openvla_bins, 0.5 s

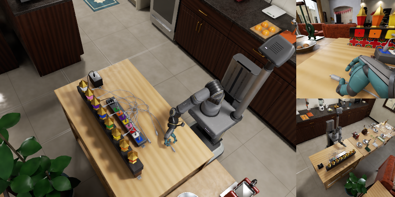R 160 311 1546, 35 90 26, -86 41 -29, 15, tips 14 20 91, 14 58 92, 5 37 63. Base. Camera 1444, 5 -60 -80

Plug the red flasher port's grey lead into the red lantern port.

136 147 133 127 130 128 43 129 129 128 128 127 127 128 128 128 128 128 128
